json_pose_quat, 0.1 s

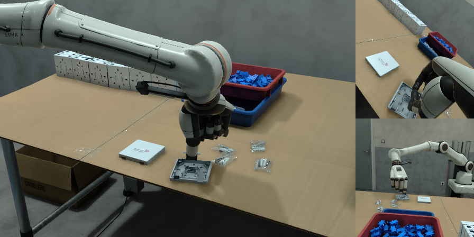R 491 -569 40, -2 6 -100, 94 34 0, 0, tips 24 57 154, 27 75 156, 9 63 92, -14 59 82, -31 59 74. Camera -267 -973 529, 79 46 -42, 49 -87 -2
{"arm": {"position": [0.491, -0.569, 0.040], "rotation": [0.026, -0.574, -0.818, -0.019], "gripper": 0.000, "thumb": [0.024, 0.057, 0.154], "index": [0.027, 0.075, 0.156], "middle": [0.009, 0.063, 0.092], "ring": [-0.014, 0.059, 0.082], "little": [-0.031, 0.059, 0.074]}}

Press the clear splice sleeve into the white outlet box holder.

{"arm": {"position": [0.484, -0.574, 0.032], "rotation": [0.031, -0.581, -0.813, -0.021], "thumb": [0.025, 0.059, 0.153], "index": [0.026, 0.073, 0.155], "ring": [-0.015, 0.060, 0.082], "little": [-0.030, 0.059, 0.075]}}
